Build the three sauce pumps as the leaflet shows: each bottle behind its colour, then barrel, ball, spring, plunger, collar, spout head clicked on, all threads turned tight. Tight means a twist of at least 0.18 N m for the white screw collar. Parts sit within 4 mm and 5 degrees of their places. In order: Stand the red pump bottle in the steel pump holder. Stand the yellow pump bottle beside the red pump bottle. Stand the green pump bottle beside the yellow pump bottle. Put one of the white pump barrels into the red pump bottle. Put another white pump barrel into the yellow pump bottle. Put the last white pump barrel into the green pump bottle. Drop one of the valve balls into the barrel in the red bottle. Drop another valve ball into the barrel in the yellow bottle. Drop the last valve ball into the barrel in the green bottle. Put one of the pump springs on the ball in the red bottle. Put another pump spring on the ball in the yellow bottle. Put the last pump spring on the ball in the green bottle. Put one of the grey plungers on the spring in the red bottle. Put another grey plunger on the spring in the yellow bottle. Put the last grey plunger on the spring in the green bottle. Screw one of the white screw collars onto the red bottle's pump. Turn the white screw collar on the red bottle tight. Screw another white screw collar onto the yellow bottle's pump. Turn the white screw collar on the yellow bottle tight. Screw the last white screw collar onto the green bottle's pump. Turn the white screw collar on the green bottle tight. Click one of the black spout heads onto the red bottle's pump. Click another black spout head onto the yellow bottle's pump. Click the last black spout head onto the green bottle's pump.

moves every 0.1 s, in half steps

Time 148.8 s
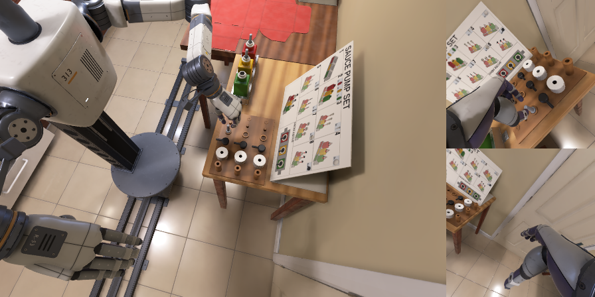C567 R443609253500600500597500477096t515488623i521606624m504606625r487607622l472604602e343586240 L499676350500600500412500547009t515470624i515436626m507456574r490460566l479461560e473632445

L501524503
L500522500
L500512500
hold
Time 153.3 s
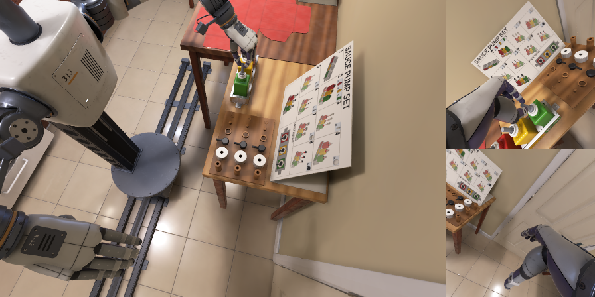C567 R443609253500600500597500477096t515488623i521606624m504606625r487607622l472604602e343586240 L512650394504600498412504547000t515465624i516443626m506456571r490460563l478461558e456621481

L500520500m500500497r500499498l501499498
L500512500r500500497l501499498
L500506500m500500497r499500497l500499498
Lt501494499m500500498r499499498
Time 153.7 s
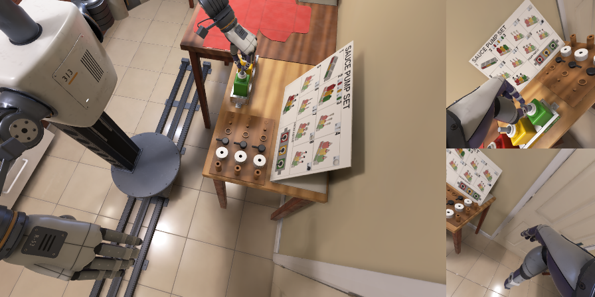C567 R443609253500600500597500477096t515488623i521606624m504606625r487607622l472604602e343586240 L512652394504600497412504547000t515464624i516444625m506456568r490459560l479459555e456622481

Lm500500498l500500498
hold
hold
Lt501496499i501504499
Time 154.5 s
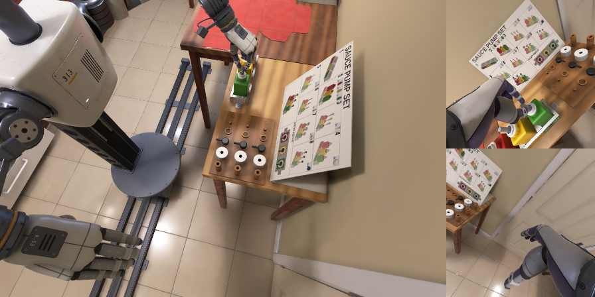C567 R443609253500600500597500477096t515488623i521606624m504606625r487607622l472604602e343586240 L512652394503600498412504547002t515466625i516441626m507456567r490458559l478460554e456622481

L500476500t500506500i499494500m500501503r500501503l500500502
L500468500t500504500m500500505r500501504l500500503
L500468500t500501500m500500505r500501504
L500480500m500500504r500501503
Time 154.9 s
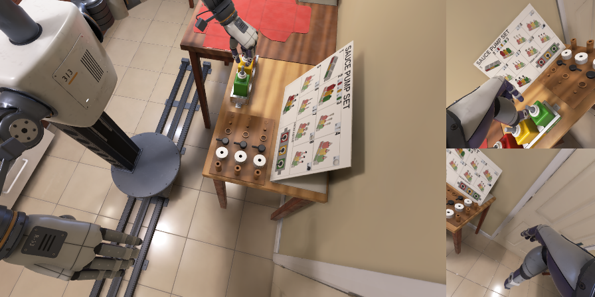C567 R443609253500600500597500477096t515488623i521606624m504606625r487607622l472604602e343586240 L512646394504600497412504547009t515470625i515436626m507456571r490459563l478460557e456620480

Lr500500502l501500502
Lm500500502r500500502
hold
Ll500501501
Lt500501500i500498500m500500501
Lt500510502i500488502m499499511
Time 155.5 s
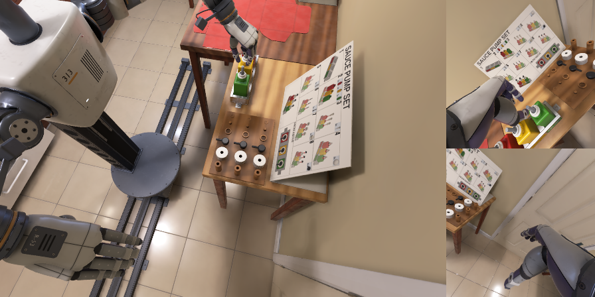C567 R443609253500600500597500477096t515488623i521606624m504606625r487607622l472604602e343586240 L512645394504600497412504547010t515470625i515435626m507457574r490460566l478461559e456620480

Lt499525502i502474502m498486535
Lt500536500i505467500m497458548l501500500
Lt500533496i505472497m498446538
Lt501521496i507482496m502450518
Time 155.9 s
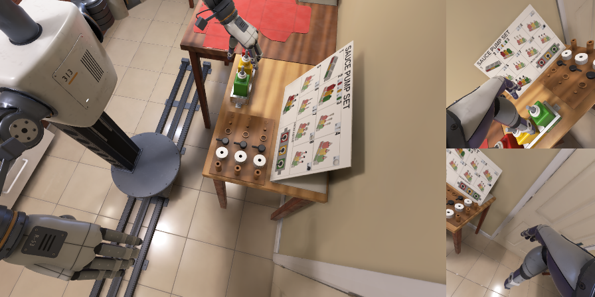C567 R443609253500600500597500477096t515488623i521606624m504606625r487607622l472604602e343586240 L512645394504600497412504547086t515507624i520400626m504413624r490459566l479461559e456620480

hold
Lm502487500l500500501
hold
L501504491500498500500t500489502i500510500m500511500
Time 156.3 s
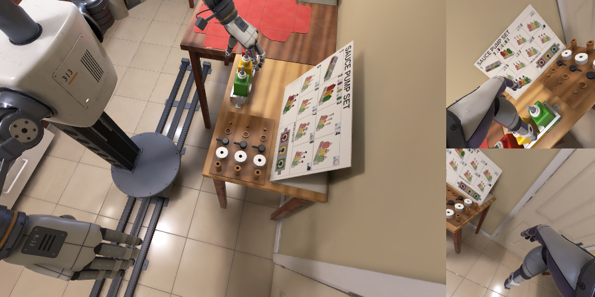C567 R443609253500600500597500477096t515488623i521606624m504606625r487607622l472604602e343586240 L513645393504600497412504547096t515512623i524398625m506394625r490459566l478461560e456620480

L504508479500494500500m500512500
L508518455500488500500t500485501m500511500
L513528428501482503500t500490499i500508499m500511499
L518536407501478503500t499491500i500511500m500512500
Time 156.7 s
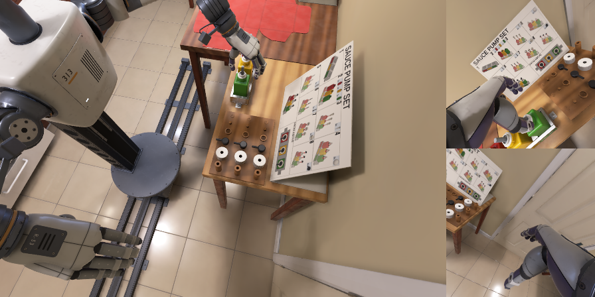C567 R443609253500600500597500477096t515488623i521606624m504606625r487607622l472604602e343586240 L514649383503600498408503539070t516496624i523411625m506410625r490459566l478461560e462621473

L520540399501476503500t499490500i500511500m500512500e556504403
L520542396500474500500t500495500i500501500m500501500l500500499
L519538398500474500500t500493500i501500500m500500499r500500497l500500497
L519540398500474500500t500498500i500501500m500502500r500501500l501500500
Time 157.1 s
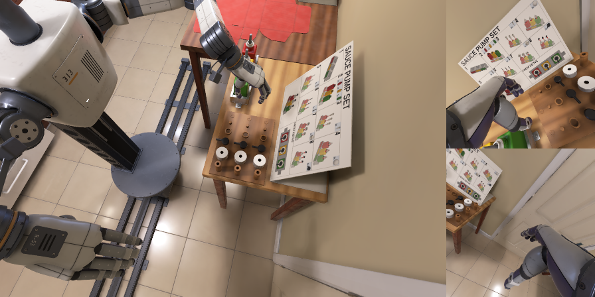C567 R443609253500600500597500477096t515488623i521606624m504606625r487607622l472604602e343586240 L518658362502600498402502522057t515488625i524416626m506416625r490460564l478461558e472622452

L519540398502474501500t500499500i500504500m500504500r501500500l501500500
L520542396502474501500t500499500i500503500r500500502l501500502
L520540396500474500500t500496500l500500501e509510375
L519540398500474500500t500501500e500508371
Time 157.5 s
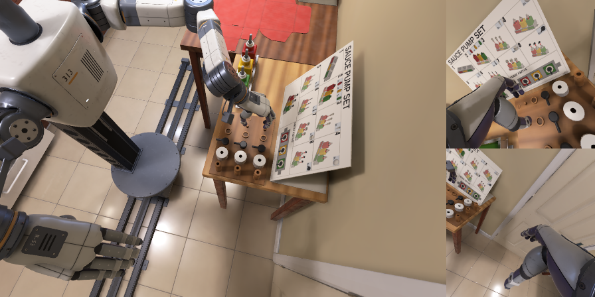C567 R443609253500600500597500477096t515488623i521606624m504606625r487607622l472604602e343586240 L522665343501600499400501505052t515486625i524420626m506419625r490460566l479461560e476625426

L519540398500474500500t500501500e489506369
L517544399499474502500
L519544405500476500500
L515542426500478500500
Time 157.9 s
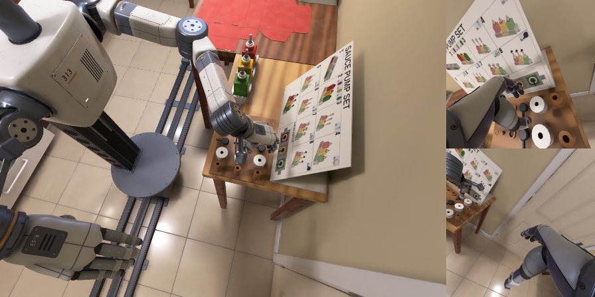C567 R443609253500600500597500477096t515488623i521606624m504606625r487607622l472604602e343586240 L525674323499600500401499487052t515487625i524420626m506419625r490460566l479461560e472627399

L507538459500484500500
L503530488500490500500
L503516499
hold
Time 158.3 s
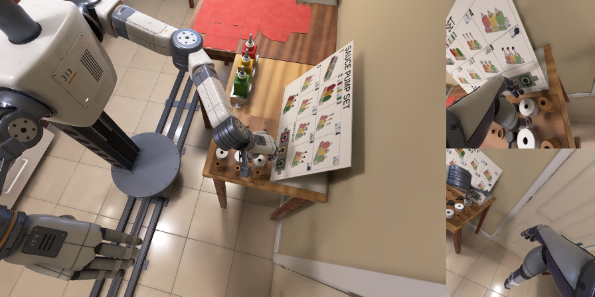C567 R443609253500600500597500477096t515488623i521606624m504606625r487607622l472604602e343586240 L526680318499600500402499479052t515487625i524420626m506419625r490460566l479461560e468630389

hold
hold
hold
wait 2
L499512502
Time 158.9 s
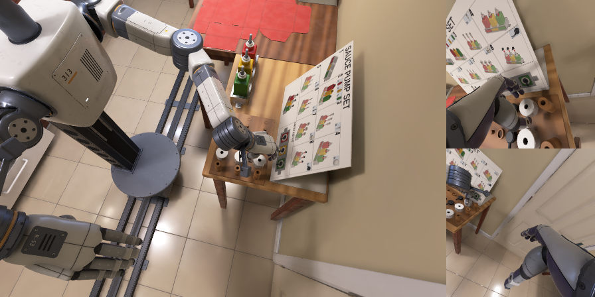C567 R443609253500600500597500477096t515488623i521606624m504606625r487607622l472604602e343586240 L526680318499600500402499479052t515487625i524420626m506419625r490460566l479461560e468630390

L499524502
L499530502501500498500
L500528500
L500518500
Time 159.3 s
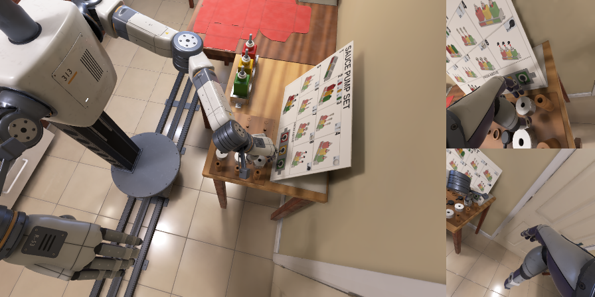C567 R443609253500600500597500477096t515488623i521606624m504606625r487607622l472604602e343586240 L526685318500600500402500480052t515487625i524420626m506419625r490460566l479461560e468633390

L500508500
hold
hold
Lt500495500i500505500m500505500
L500502500
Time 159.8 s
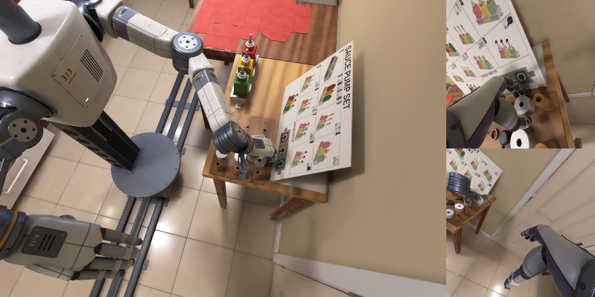C567 R443609253500600500597500477096t515488623i521606624m504606625r487607622l472604602e343586240 L526686318500600500402500479048t515485625i524422626m506422625r490460566l479461560e468633390

Li500505500m500505500
Lt500495500i500506500m500505500
Lt500496500i500506500m500505500
Lt500495500i500506500m500505500
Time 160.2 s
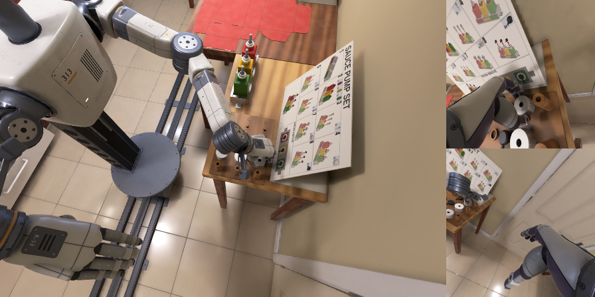C567 R443609253500600500597500477096t515488623i521606624m504606625r487607622l472604602e343586240 L526686318500600500402500479039t515481625i524428626m506427625r490460566l479461560e467633390

Lt500499500i500501500m501500500
L500498500t501492498i499503499m500502499r500500499l500500499
L500484500500496500500t501485497i499506498m500505498r500500497l500500497
L500468504498490499500t502481496i499509498m499508498l501500497
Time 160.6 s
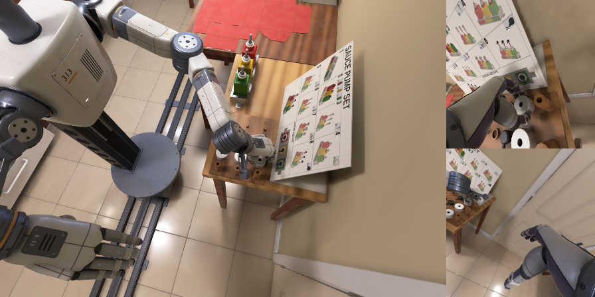C567 R443609253500600500597500477096t515488623i521606624m504606625r487607622l472604602e343586240 L526684318500600500403500478037t515480624i524428625m506428625r490460564l478461558e468633389

L498456525500478500500i499510498r500500497
L498452551500470500500i499510498m500509498r500500497l501499498e518472528
L498450577500462500500l501499498e525464550
L496454598500458500500r500500497l500500498e529462566
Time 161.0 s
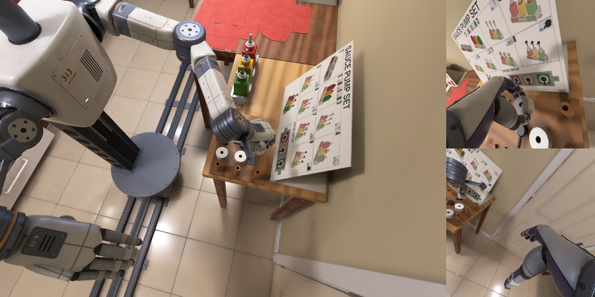C567 R443609253500600500597500477096t515488623i521606624m504606625r487607622l472604602e343586240 L526675330501600499410501457036t515480624i524429625m506428625r490460561l479460555e471627395

L495456607501456503500r500500497l500500498e524470573
L495456607501456503500e519480570
L495454607502456501500r500499497l500499498e515472572
L494454605502458501500e515454569
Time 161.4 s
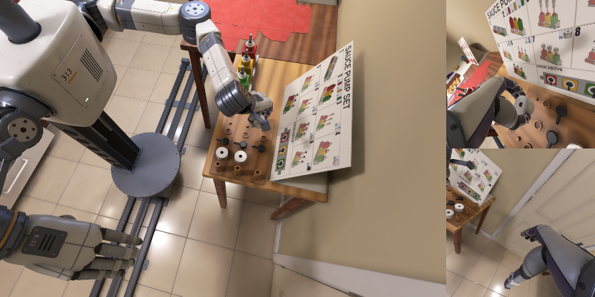C567 R443609253500600500597500477096t515488623i521606624m504606625r487607622l472604602e343586240 L525667348501600499425500434036t515480624i524429625m506428625r490460559l479460553e475622410

L495456607502456501500e508436569
L495454607500456500500r500499499l500499498e502426570
L494456608502456501500e496424564
L494454608501456503500e491424561
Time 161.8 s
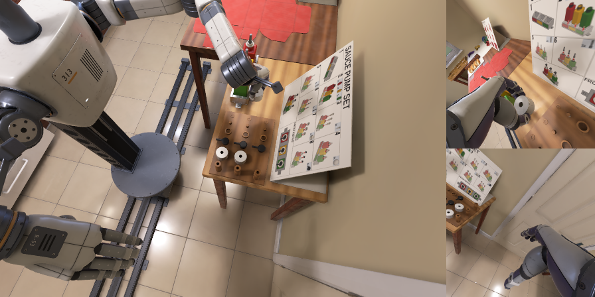C567 R443609253500600500597500477096t515488623i521606624m504606625r487607622l472604602e343586240 L524657373501600500451500413036t515480624i524429625m506428625r490458557l478458551e476608424

L495454607501456503500r500499499e485428560
L495454607499456502500e480426556
L495454607500456500500e474422552
L495456607502456501500e470428547
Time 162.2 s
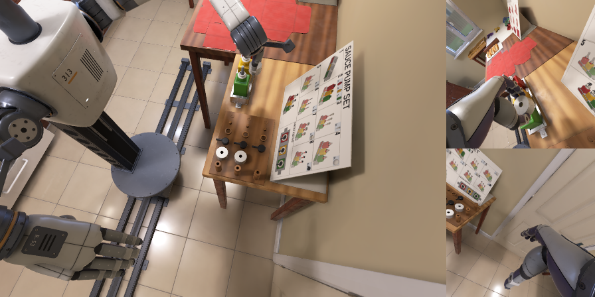C567 R443609253500600500597500477096t515488623i521606624m504606625r487607622l472604602e343586240 L523648394501600499480500402036t515480624i524429625m506428625r490458556l478458551e472593436

L495456607502456501500e467434543
L494462608501456503500e471450545
L495470611499456502500e475472553
L497484612500456500500e482496557
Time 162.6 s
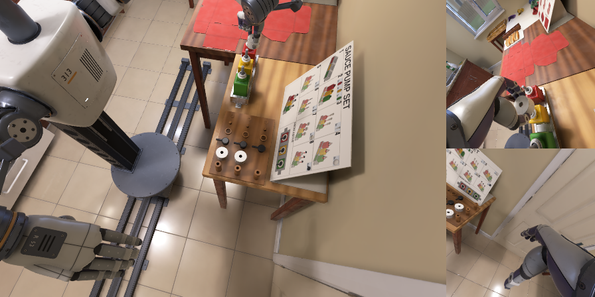C567 R443609253500600500597500477096t515488623i521606624m504606625r487607622l472604602e343586240 L522640416501600499511499401036t515480624i524429625m506428625r490458556l478458551e466583446

L496496605502458501500e485508552
L496506590502462501500e489512543
L498518558500470500500
L499526528500480500500
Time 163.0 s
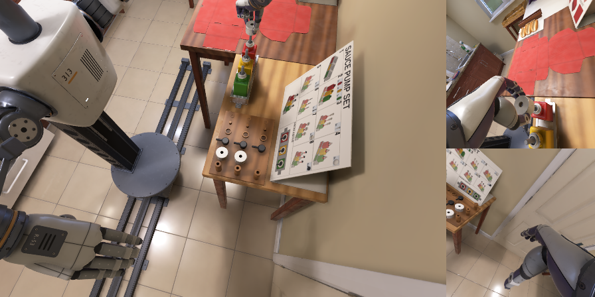C567 R443609253500600500597500477096t515488623i521606624m504606625r487607622l472604602e343586240 L522643432501600499534499406036t515480624i524429625m506428625r490458556l478458551e464585455

L500520507502490501500
L500510500502496501500
hold
hold
hold
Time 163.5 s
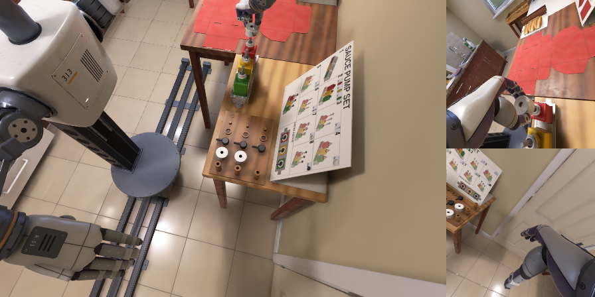C567 R443609253500600500597500477096t515488623i521606624m504606625r487607622l472604602e343586240 L521645432500600500537500407036t515480624i524429625m506428625r490458556l478458551e465587455

hold
hold
L500516500
L502532501499500502500
L501544503
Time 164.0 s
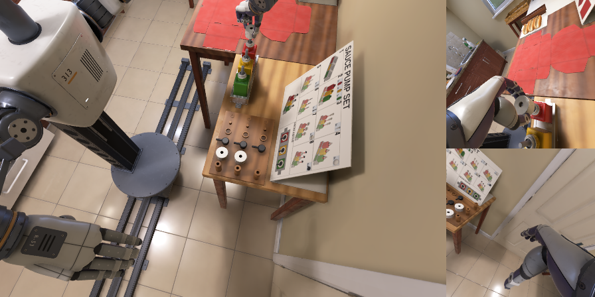C567 R443609253500600500597500477096t515488623i521606624m504606625r487607622l472604602e343586240 L521646432500600500537500407036t515480624i524429625m506428625r490458556l478458551e465588455

L502546501
L500544500
L498540499
L500534500
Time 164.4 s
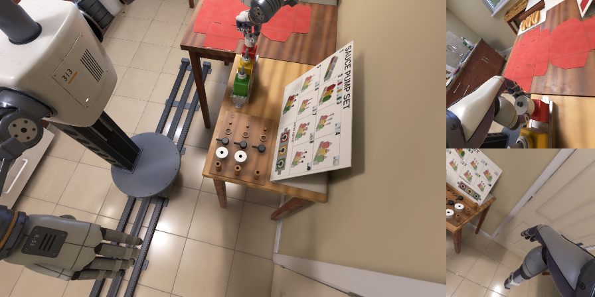C567 R443609253500600500597500477096t515488623i521606624m504606625r487607622l472604602e343586240 L522656433499600500537500407036t515480624i524429625m506428625r490458556l478458551e466592456

L500526500
L500514500
Le502498497
L500502500
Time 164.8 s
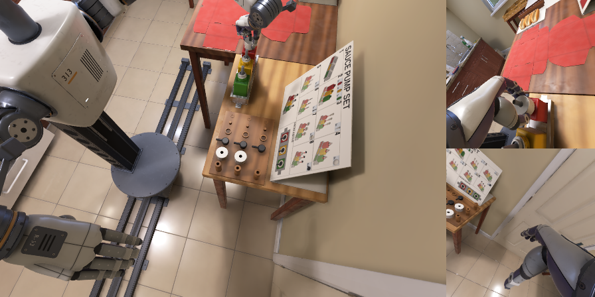C567 R443609253500600500597500477096t515488623i521606624m504606625r487607622l472604602e343586240 L521660433499600500537500407036t515480624i524429625m506429625r490458556l478458551e467594456

hold
hold
L502502501500546500500
L502502501500592500500e471478545
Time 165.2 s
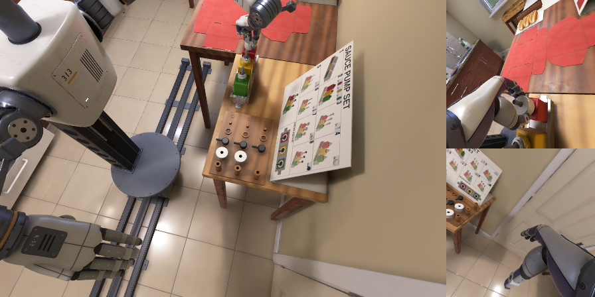C567 R443609253500600500597500477096t515488623i521606624m504606625r487607622l472604602e343586240 L522660433499600500535500406036t515480624i524429625m506429625r490458556l478458551e466593457

L500502500500616500500
L498504499500620500500
L500504500500620500500e448526595
L500504500500620500500e440548604
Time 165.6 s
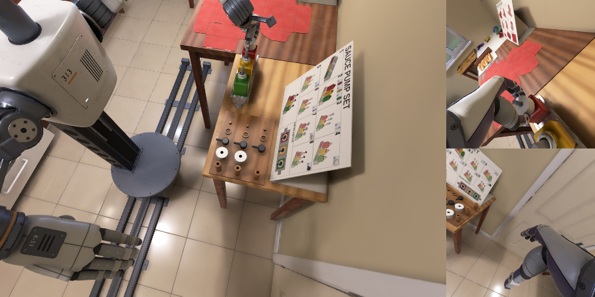C567 R443609253500600500597500477096t515488623i521606624m504606625r487607622l472604602e343586240 L522660432499600501449500414036t516480624i524429625m506429625r490458556l478458551e457592472

L500502500500620500500
L498502499500618500500
L498502499500616500500
L498504499498612499500e436532559
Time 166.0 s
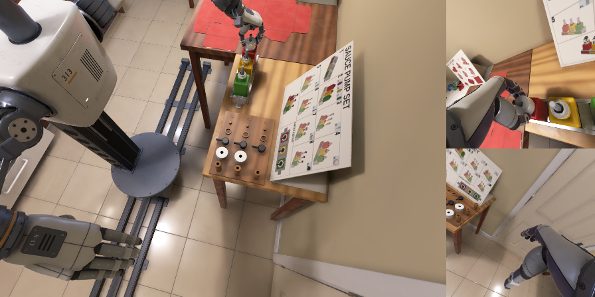C567 R443609253500600500597500477096t515488623i521606624m504606625r487607622l472604602e343586240 L522660432499600502402500479036t516480624i524429625m506429625r490458556l478458551e444601490

L499504502498602499500
L499502502498592499500
L499504502497586501500
L500504500499584502500
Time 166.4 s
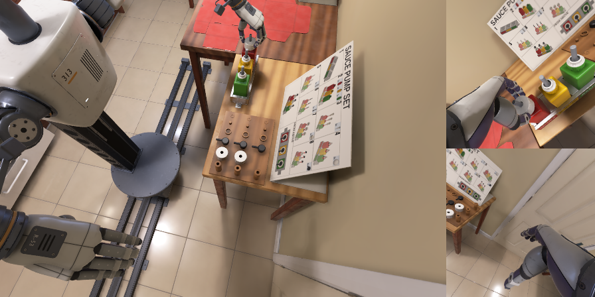C567 R443609253500600500597500477096t515488623i521606624m504606625r487607622l472604602e343586240 L522660432501600502410500544036t516480624i524429625m506429625r490458556l478458551e437606496

L502504501499582502500
L500502500499584502500e521522490
L499504502499590502500
L499504502499596502500
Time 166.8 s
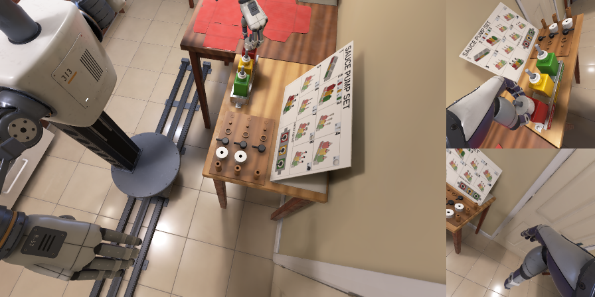C567 R443609253500600500597500477096t515488623i521606624m504606625r487607622l472604602e343586240 L522660432501600501444500583036t516480624i524429625m506429625r490458556l478458551e441610494

L500504500500606500500
L500504500500612500500e577504433
L500504500499616502500
L500504500501618503500e582498403
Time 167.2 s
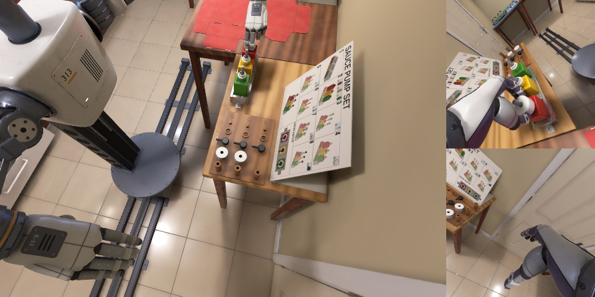C567 R443609253500600500597500477096t515488623i521606624m504606625r487607622l472604602e343586240 L522660432502600499524500597036t516480624i524429625m506429625r490458556l478458551e454611482

L500504500502620501500
L499504502503620502500
L497502501503606502500e554492406
L498504499503588502500e534470422
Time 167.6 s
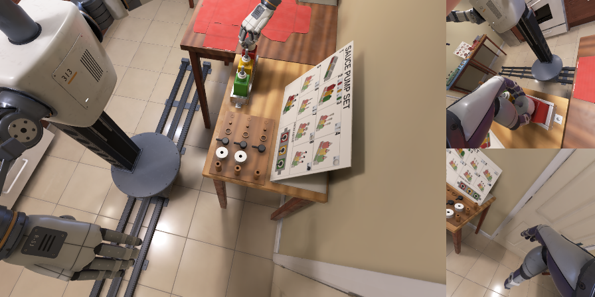C567 R443609253500600500597500477096t515488623i521606624m504606625r487607622l472604602e343586240 L522660432501600498587500549036t516480624i524429625m506429625r490458556l478458551e468610462

L500504500502574501500e523452431
L499502502503578499500e517444437
L501502503503594499500e510450444
L499502502504582500500t500482496m500507497r499499500
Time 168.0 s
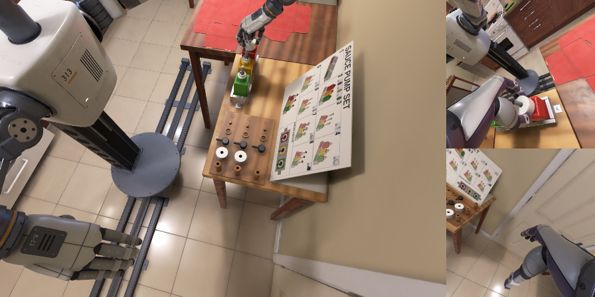C567 R443609253500600500597500477096t515488623i521606624m504606625r487607622l472604602e343586240 L522660432501600497600499493036t516480624i524429625m506429625r490458556l478458551e471600450

L499502502504546500500
hold
hold
hold
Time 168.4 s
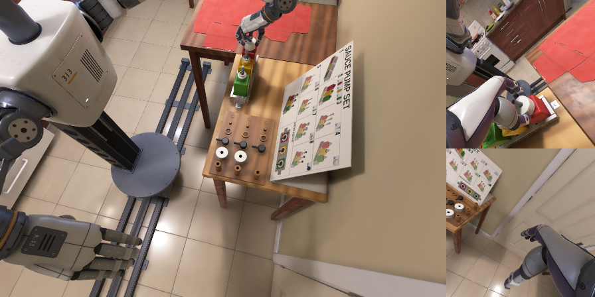C567 R443609253500600500597500477096t515488623i521606624m504606625r487607622l472604602e343586240 L521660432500600498596500473036t515480624i524430625m506429624r490457556l478458551e471599448

hold
Lt500489498i499505499m500504499
L499500502t500498500i500501500m500501500
Lt500502500i500498500m500498500
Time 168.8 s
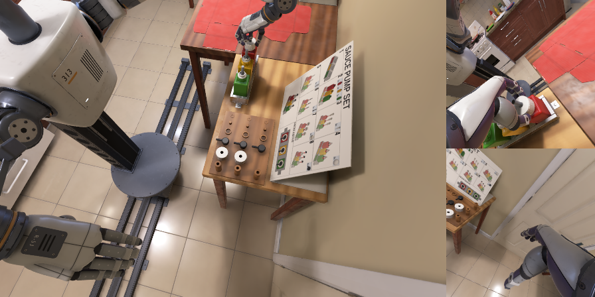C567 R443609253500600500597500477096t515488623i521606624m504606625r487607622l472604602e343586240 L521660432500600499596500473038t515482625i524429625m506429625r490457556l478458551e471599448

L500500500500492500500t500503500i500496500m500496500
L502500501503454499500t500505500i500492500m500493500r500501501l500501501
L503500502504412500500t500505500i500493500r500500503
L502500504502386501500t500502500m500496501r500502506l501502505
